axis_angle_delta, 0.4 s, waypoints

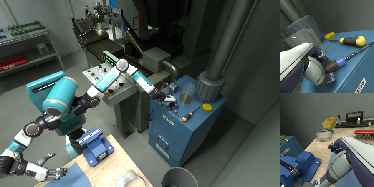R 408 -147 153, -18 78 -60, 98 16 -8, 93, tips 15 -10 122, 21 103 119, 4 105 123, -13 105 119, -28 102 98. L 473 698 1, 28 17 -94, -39 -88 -28, 28, tips 16 -26 121, 21 -68 123, 4 -69 123, -12 -69 119, -28 -66 108. Camera 910 -31 944, -54 47 -70, 65 76 0

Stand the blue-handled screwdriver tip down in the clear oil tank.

right position: 0.0 0.0 0.0; thumb: 0.0 0.0 0.0; index: 0.0 0.0 0.0; ring: 0.0 0.0 0.0
left position: -0.1 0.3 4.5; rotation: 0.53 0.83 -0.17 4.2; gripper: 1.3; thumb: 0.0 -2.1 -0.7; index: -0.1 1.4 -0.3; middle: 0.0 0.6 -0.1; ring: 0.0 0.3 0.0; little: 0.1 0.1 0.0
